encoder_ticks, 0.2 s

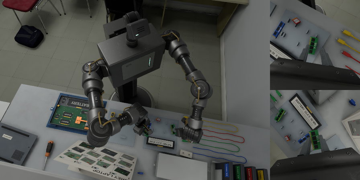R joints 105 18 -115 129 -64 -19 -10, 456 -118 103, 30 11 -95, 44 -90 4, 28. L joints 93 -2 -127 54 -73 48 123, 533 98 41, -45 -6 -89, 30 93 -22, 38. Torso joints 732. Base. Camera 643 -290 1239, -39 20 -90, 46 89 0
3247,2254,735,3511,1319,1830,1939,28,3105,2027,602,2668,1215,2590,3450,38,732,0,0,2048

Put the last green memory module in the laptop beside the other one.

3248,2253,735,3512,1319,1831,1940,0,3101,2033,614,2682,1219,2577,3455,38,732,0,0,2048
